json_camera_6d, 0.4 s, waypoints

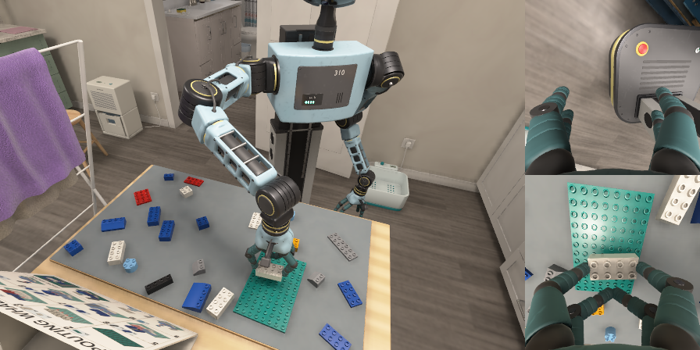R 24 214 697, -3 77 63, -97 -19 18, 56, tips 18 -35 130, 19 38 131, -19 5 124, -19 -5 124. L 434 190 1433, -20 79 59, -96 -3 -28, 112, tips 19 66 131, 19 -66 131, -19 -66 131, -19 66 131. Base. Camera 1499, 3 -78 -62
{"right": {"position": [0.024, 0.214, 0.697], "rotation": [-0.258, 0.606, -0.753, -0.966, -0.186, 0.181], "gripper": 0.056, "thumb": [0.018, -0.035, 0.130], "index": [0.019, 0.038, 0.131], "middle": [-0.019, 0.005, 0.124], "ring": [-0.019, -0.005, 0.124]}, "left": {"position": [0.434, 0.190, 1.433], "rotation": [0.203, 0.617, -0.760, -0.959, -0.031, -0.282], "gripper": 0.112, "thumb": [0.019, 0.066, 0.131], "index": [0.019, -0.066, 0.131], "middle": [-0.019, -0.066, 0.131], "ring": [-0.019, 0.066, 0.131]}, "base": [0.000, 0.000, 0.000]}

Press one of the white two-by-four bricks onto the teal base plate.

{"right": {"position": [0.032, 0.242, 0.708], "rotation": [-0.368, 0.575, -0.731, -0.929, -0.251, 0.271], "gripper": 0.042, "thumb": [0.018, 0.000, 0.119], "index": [0.019, -0.015, 0.108], "middle": [-0.019, -0.011, 0.114], "ring": [-0.019, 0.011, 0.114]}, "left": {"position": [0.435, 0.190, 1.433], "rotation": [0.203, 0.617, -0.760, -0.959, -0.032, -0.282], "gripper": 0.112, "thumb": [0.019, 0.066, 0.131], "index": [0.019, -0.066, 0.131], "middle": [-0.019, -0.066, 0.131], "ring": [-0.019, 0.066, 0.131]}, "base": [0.001, 0.001, 0.001]}
